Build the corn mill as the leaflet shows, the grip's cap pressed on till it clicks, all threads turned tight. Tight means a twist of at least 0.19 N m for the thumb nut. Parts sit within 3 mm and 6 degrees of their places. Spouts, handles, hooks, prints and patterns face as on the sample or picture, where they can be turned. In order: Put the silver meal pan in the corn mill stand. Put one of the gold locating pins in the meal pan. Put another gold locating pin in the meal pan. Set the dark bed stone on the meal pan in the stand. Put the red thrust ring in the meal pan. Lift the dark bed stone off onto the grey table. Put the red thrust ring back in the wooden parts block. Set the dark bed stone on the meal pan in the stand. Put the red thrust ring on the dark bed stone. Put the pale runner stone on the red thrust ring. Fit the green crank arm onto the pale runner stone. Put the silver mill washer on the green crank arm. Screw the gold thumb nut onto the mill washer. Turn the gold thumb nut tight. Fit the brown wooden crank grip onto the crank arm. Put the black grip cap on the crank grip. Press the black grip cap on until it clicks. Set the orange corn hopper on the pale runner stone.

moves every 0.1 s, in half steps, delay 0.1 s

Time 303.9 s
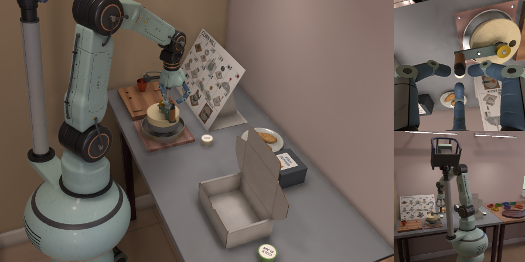C536 R482715583500600500531500595031t500476633i520512633m480512633e437606525

R494454513500494500500t500490505
R487446529499484502500t500495503i505503503m495503503
R477472560499470502500
R468508584500456500500
R463528597500450500500
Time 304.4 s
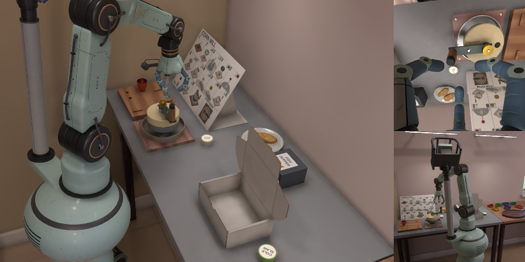C536 R479705592499600499515501599056t500464638i531518638m469518638e437606528

R463534597500450500500
R463538595500450500500
R463538595502450501500
R463536597502450501500
R463536595502450501500
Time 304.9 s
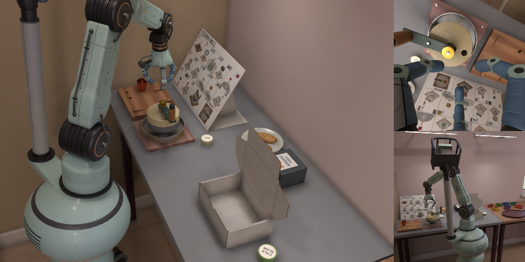C536 R469714616500600498472502596057t500464638i531518638m469518638e441612545

R463536597502448501500
R464536593501450498500
R462536595501450498500
R463536595502450501500
R463536595502450501500
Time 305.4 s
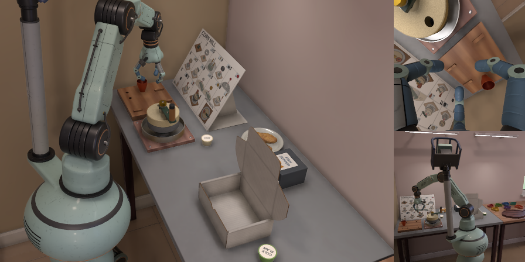C536 R458724645501600498427502569057t500464638i531518638m469518638e440629570

R463536595502452501500
R464536593502452501500
R464536593502450501500
R469538582503456499500
R473542567503464499500
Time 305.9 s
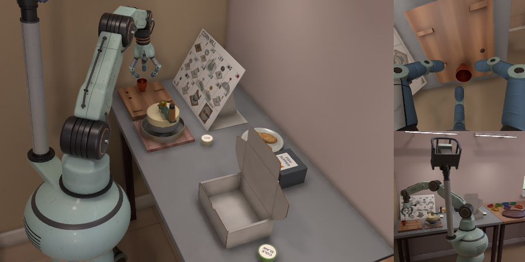C536 R449733668500600498405501532057t500464638i531518638m469518638e437647586

R484538541502478501500
R495530517502492501500
R500516504
hold
hold
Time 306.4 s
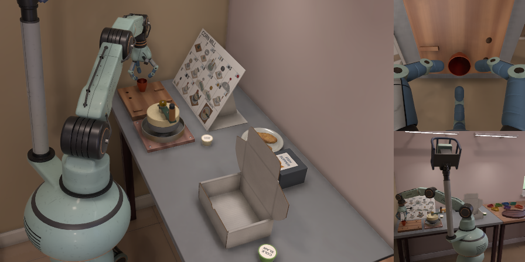C536 R445742678501600499401501515057t500464638i531518638m469518638e435661594

hold
R499512502
R499526502
R499536502499498502500
R501536503
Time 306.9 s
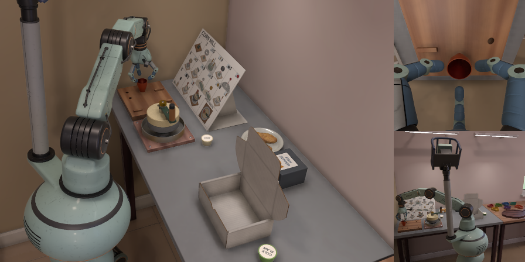C536 R445746678500600499401501515057t500464638i531518638m469518638e435662595

R502532501502500501500
R500524500
R500510500
hold
hold
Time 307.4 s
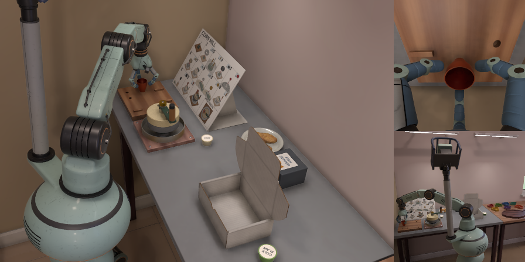C536 R445752679500600500401500514057t500464638i531518638m469518638e436665596

Rt500502499i496497495m504498495
Rt500505495
Ri496498496m504498496
Ri496498499m504498499
hold
Rt500501500i499500500m505497500
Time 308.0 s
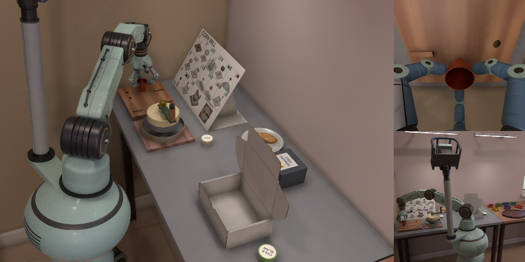C536 R445752679500600500401500514045t500469633i526515633m474515633e436665596

Rt500503500i500500499m500500499
Rt500499501i498499499m502499499
Rt500501500i494497497m504498497
Rt500502499i493496497m506496497
Rm506497498
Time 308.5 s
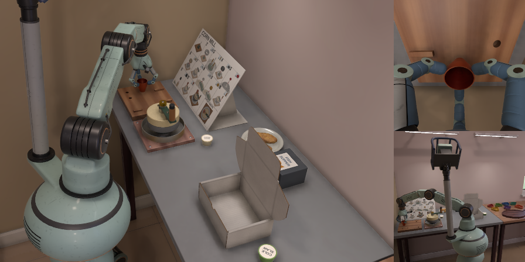C536 R445752679500600500401500514044t500469633i526515633m475514633e436665596

hold
Ri495498498
hold
hold
R500488500
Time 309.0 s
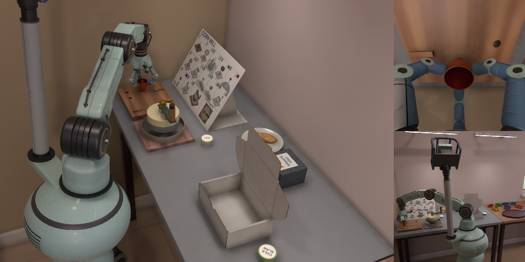C536 R445752679500600500401500514043t500469633i526514632m475513633e436665596

R500476500
R500460500
R500446496
R508438475
R519438451
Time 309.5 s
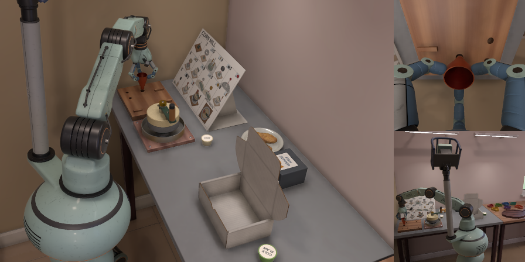C536 R445742678500600500401500514043t500469633i526514632m475513633e435661594

R527446431
R530454419
R533458414
R533460414498500499500
R533458412
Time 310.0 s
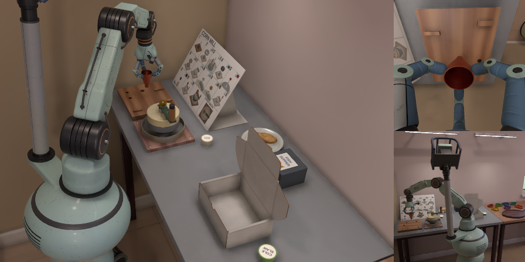C536 R453729657500600500401500514043t500469633i526514632m475513633e439637579

R533458412
R533460414
R533460414t500503499i496497499m505499498
R533458414
R533460414
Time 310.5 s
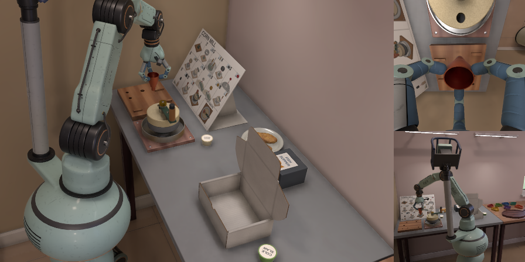C536 R462718634500600500401500514044t500469633i526514633m476514633e441620559

R529470421
R526484435
R517502461
R507514483
R502512496
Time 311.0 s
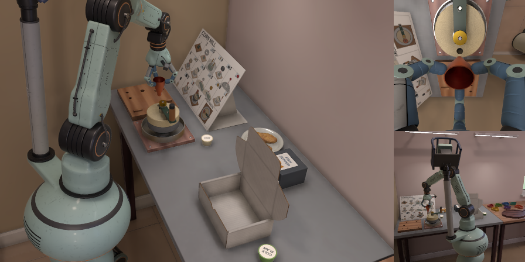C536 R469714617500600500401500514044t500469633i527514633m476514633e440612544

R500504500
hold
Rt500503498i494498498m504498498
R500502500
R499512502
R499522502498500499500
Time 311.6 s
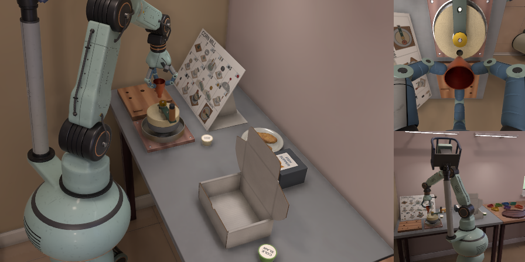C536 R469715617500600500401500514043t500469633i526514633m476514633e441612545

R497534501
R497542501
R500536500
R500524500
R500522500
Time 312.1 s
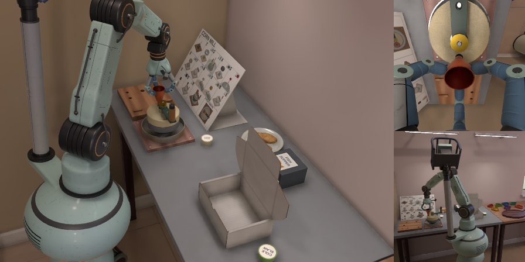C536 R468725617500600499401500514043t500469633i526514633m476514633e442615549

R500524500
R500520500
R500516500
hold
hold
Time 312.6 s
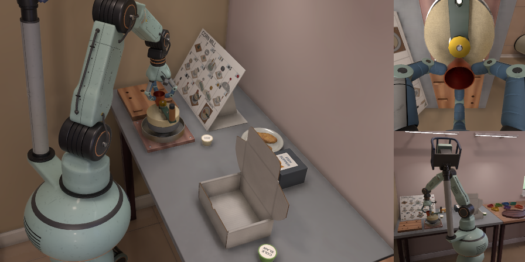C536 R468730617500600499401500514043t500469633i526514633m476514633e443616551

hold
R500502500t500502499i496498498m503499499
Rt500501500i499499500m501500500
Rt500499501i501501500m499501500
Rt500497504i503502501m497502500
Rt500495507i504503503m496503502
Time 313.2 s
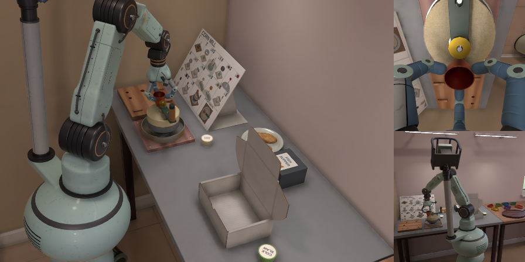C536 R468730617500600499401500514047t500468634i528515633m474515633e443616551

Rt500492508i507504507m492504507
Rt500496503i505503505m494503506
Ri502501503
Rt500498500
Rt500500499i499500500
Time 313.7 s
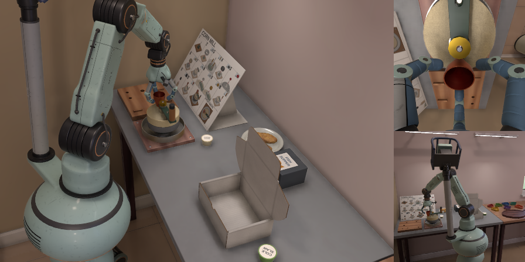C536 R468730617500600499401500514061t500462640i534519639m467519639e443616552

R500498500t500501499
R500490500t500501499
R500482500
R500470500
R500456500
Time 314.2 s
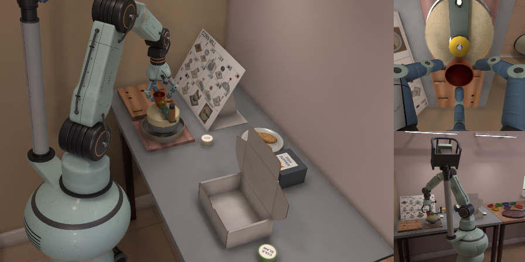C536 R468728617500600499401500514060t500462639i533519639m467519639e443616551

R500440500
R498432499
R498430499
R500436500
R500456500
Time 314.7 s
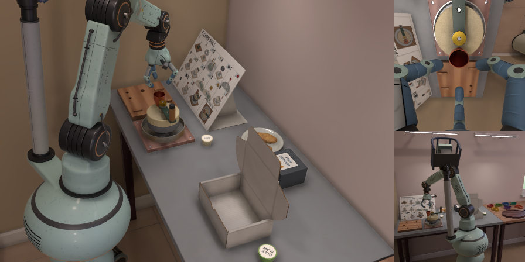C536 R468709617500600499401501514060t500462639i533519639m467519639e440611543

R500474500
R502488501
R500496500
hold
hold
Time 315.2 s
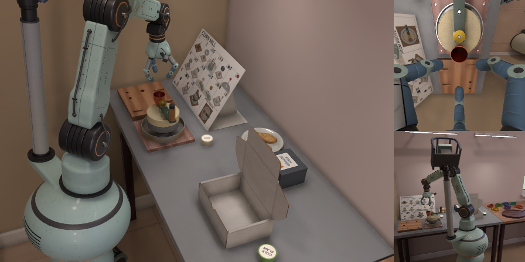C536 R468705617500600499401500514060t500462639i533519639m467519639e439611542

hold
hold
hold
hold
hold
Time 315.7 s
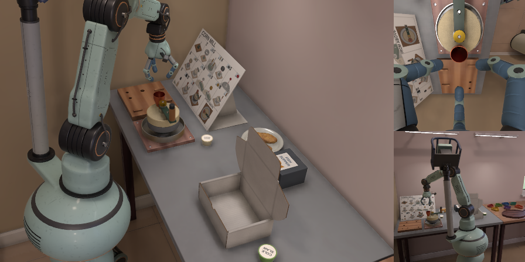C536 R468705617500600499401500514060t500462639i533519639m467519639e439611542

done
